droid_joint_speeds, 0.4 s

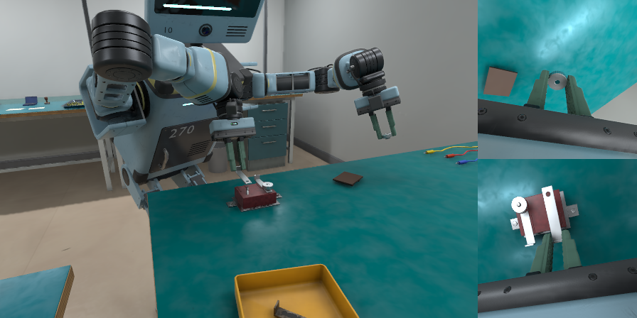R joints 150 18 -104 130 -94 88 136, 410 -77 82, 38 -19 -91, -42 -91 1, 15. L joints 128 51 -78 97 -105 89 151, 628 309 131, 38 5 -93, 88 28 38, 26. Torso joints 255. Base. Camera 913 -550 348, -68 65 -34, 69 72 -2

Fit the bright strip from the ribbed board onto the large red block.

[-0.02, -0.03, -0.03, 0.00, -0.04, 0.01, 0.03, 0.94, 0.00, 0.00, 0.00, 0.00, 0.00, 0.00, 0.00, 0.85, 0.000, 0.000, 0.000, 0.000]
